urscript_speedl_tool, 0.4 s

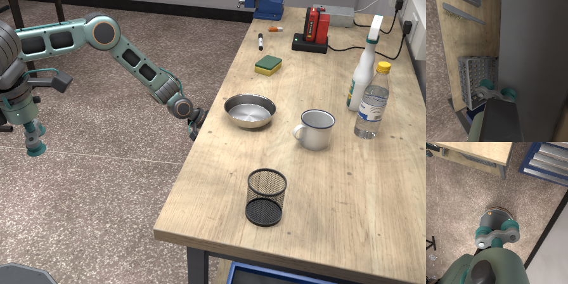R -309 440 584, 7 99 14, 30 11 -95, 40. L 49 820 1122, 77 64 6, 61 -70 -38, 40. Camera 826, 1 60 80, 100 -1 0

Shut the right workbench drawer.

speedl(in_tool([0.000, 0.000, 0.000, 0.00, 0.00, 0.00]), a=5) # right
rq_move(0) # right
speedl(in_tool([-0.010, -0.058, -0.069, 0.00, 0.00, 0.00]), a=5) # left
rq_move(0) # left
